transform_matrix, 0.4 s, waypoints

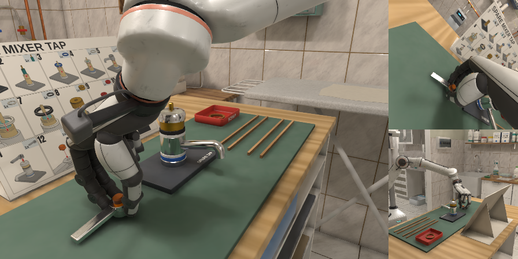R 541 520 35, 3 -16 -99, 98 20 0, 22, tips 22 44 176, 34 88 178, 9 88 178, -14 58 84, -30 58 76. Camera 181 697 296, 68 -65 -35, -69 -72 -2
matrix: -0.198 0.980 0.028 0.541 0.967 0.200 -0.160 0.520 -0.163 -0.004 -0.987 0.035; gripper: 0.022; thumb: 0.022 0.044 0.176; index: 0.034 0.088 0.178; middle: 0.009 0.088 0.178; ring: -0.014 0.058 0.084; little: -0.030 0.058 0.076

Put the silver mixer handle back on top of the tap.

matrix: -0.190 0.981 0.029 0.541 0.969 0.192 -0.159 0.519 -0.161 -0.002 -0.987 0.081; gripper: 0.008; thumb: 0.024 0.067 0.169; index: 0.032 0.077 0.174; middle: 0.009 0.076 0.173; ring: -0.014 0.061 0.080; little: -0.030 0.059 0.072
